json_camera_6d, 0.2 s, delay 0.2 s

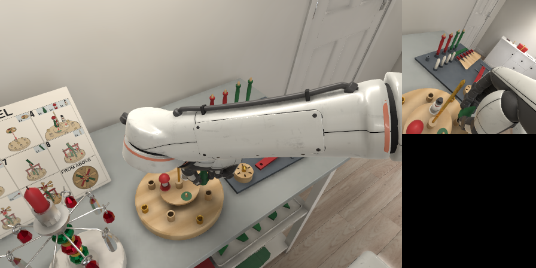R 5 101 639, -4 67 74, 73 -49 48, 13, tips 21 48 176, 33 82 178, 9 83 178, -14 61 79, -31 60 72. Base. Camera 644, 1 -73 -68
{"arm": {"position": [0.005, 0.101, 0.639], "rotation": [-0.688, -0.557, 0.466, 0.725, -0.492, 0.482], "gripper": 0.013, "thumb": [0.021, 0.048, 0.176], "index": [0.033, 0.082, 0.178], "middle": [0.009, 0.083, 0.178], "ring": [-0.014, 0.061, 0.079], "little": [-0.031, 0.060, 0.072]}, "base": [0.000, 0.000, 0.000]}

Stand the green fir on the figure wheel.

{"arm": {"position": [-0.021, 0.129, 0.638], "rotation": [-0.686, -0.555, 0.470, 0.726, -0.484, 0.488], "gripper": 0.000, "thumb": [0.021, 0.055, 0.175], "index": [0.033, 0.079, 0.177], "middle": [0.009, 0.080, 0.176], "ring": [-0.015, 0.061, 0.080], "little": [-0.031, 0.060, 0.072]}, "base": [0.000, 0.000, 0.000]}
